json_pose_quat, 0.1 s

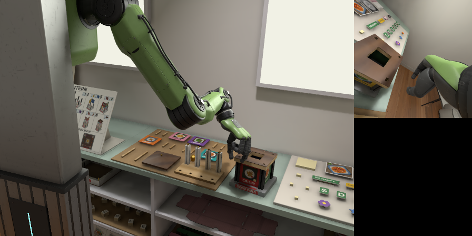R 306 -492 151, -22 2 -97, -35 -93 6, 15, tips 15 26 124, 15 68 126, 6 43 74, -10 40 66. Base. Camera -735 -638 685, 88 32 -35, 34 -94 1
{"arm": {"position": [0.306, -0.492, 0.151], "rotation": [0.009, 0.977, -0.181, -0.113], "gripper": 0.015, "thumb": [0.015, 0.026, 0.124], "index": [0.015, 0.068, 0.126], "middle": [0.006, 0.043, 0.074], "ring": [-0.010, 0.040, 0.066]}, "base": [0.000, 0.000, 0.000]}

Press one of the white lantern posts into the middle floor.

{"arm": {"rotation": [0.008, 0.977, -0.181, -0.113], "index": [0.016, 0.069, 0.125], "middle": [0.006, 0.044, 0.074]}, "base": [0.000, 0.000, 0.048]}
